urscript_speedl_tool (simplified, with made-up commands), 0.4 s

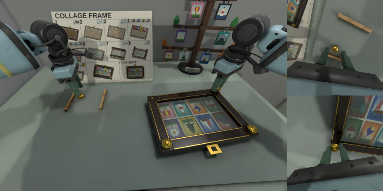R 299 305 362, 0 100 1, -85 1 -53, 25. L -271 318 364, 0 100 0, 23 0 -97, 39. Base. Camera 376, 0 70 71, 100 0 0

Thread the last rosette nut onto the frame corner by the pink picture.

right: speedl(in_tool([-0.003, 0.004, 0.005, 0.00, 0.00, -0.02]), a=5)
right: rq_move(210)
left: speedl(in_tool([0.000, 0.000, 0.000, 0.00, 0.00, 0.00]), a=5)
left: rq_move(164)
set_base([0.000, 0.000, 0.000])
